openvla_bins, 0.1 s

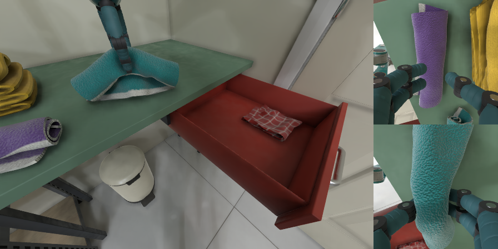R -131 -137 272, 3 73 69, -39 -62 68, 24, tips 0 -24 145, 12 17 146, -12 17 147. L -365 -26 86, -5 64 77, -45 -70 56, 25, tips 0 22 145, 12 -20 146, -12 -20 147. Base. Head -18 45. Camera 1041, 0 -71 -71

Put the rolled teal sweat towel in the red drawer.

128 125 125 128 127 127 47 128 128 128 128 128 128 128 128 128 128 128 128 128 128 128 49 128 128 128 128 128 128 128 128 128 128 128 128 128 128
